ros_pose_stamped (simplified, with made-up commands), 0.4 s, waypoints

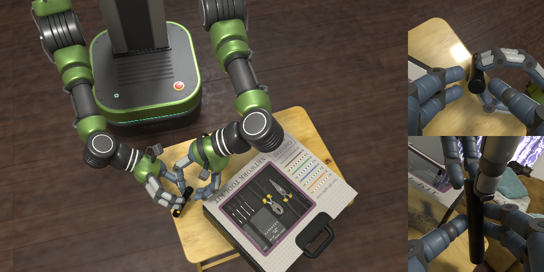R 796 60 707, 81 59 0, 47 -64 61, 12, tips 0 -15 145, 12 14 145, -12 13 146. L 787 85 746, 33 -44 -84, -55 -81 21, 25, tips 0 22 145, 12 -21 146, -12 -21 146. Camera 1073 53 1573, -45 10 -89, 19 98 1
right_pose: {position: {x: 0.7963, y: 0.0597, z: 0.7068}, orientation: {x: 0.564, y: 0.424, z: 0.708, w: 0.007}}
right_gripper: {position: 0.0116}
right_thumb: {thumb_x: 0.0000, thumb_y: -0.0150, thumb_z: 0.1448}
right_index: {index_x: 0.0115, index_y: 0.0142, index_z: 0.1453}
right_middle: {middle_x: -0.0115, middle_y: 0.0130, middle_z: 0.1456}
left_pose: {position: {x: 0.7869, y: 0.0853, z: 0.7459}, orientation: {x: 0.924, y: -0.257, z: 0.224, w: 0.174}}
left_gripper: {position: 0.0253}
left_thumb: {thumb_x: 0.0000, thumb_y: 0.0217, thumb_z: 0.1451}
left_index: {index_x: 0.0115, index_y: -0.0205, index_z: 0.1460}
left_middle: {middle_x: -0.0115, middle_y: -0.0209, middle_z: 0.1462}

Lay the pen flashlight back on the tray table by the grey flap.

right_pose: {position: {x: 0.7969, y: 0.0588, z: 0.7079}, orientation: {x: 0.564, y: 0.420, z: 0.710, w: 0.005}}
right_gripper: {position: 0.0000}
right_thumb: {thumb_x: 0.0000, thumb_y: 0.0128, thumb_z: 0.1300}
right_index: {index_x: 0.0115, index_y: -0.0082, index_z: 0.1345}
right_middle: {middle_x: -0.0115, middle_y: -0.0093, middle_z: 0.1352}
left_pose: {position: {x: 0.7869, y: 0.0852, z: 0.7459}, orientation: {x: 0.937, y: 0.196, z: 0.116, w: 0.263}}
left_index: {index_x: 0.0115, index_y: -0.0204, index_z: 0.1460}
left_middle: {middle_x: -0.0115, middle_y: -0.0210, middle_z: 0.1462}
